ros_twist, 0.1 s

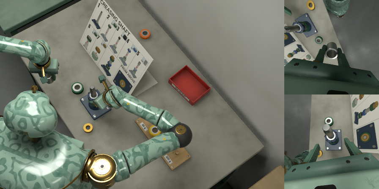R 424 -63 158, 23 53 -82, 91 -42 -1, 80. L 395 151 248, 1 0 -100, -32 95 0, 35. Base. Camera -235 -474 1760, 41 14 -90, 35 -94 2

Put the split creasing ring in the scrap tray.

right_twist: {linear: {x: 0.007, y: 0.020, z: -0.012}, angular: {x: 0.00, y: 0.00, z: 0.00}}
right_gripper: {position: 0.080}
left_twist: {linear: {x: 0.000, y: 0.000, z: 0.000}, angular: {x: 0.00, y: 0.00, z: 0.00}}
left_gripper: {position: 0.000}
cmd_vel: {linear: {x: 0.000, y: 0.000}, angular: {z: 0.00}}
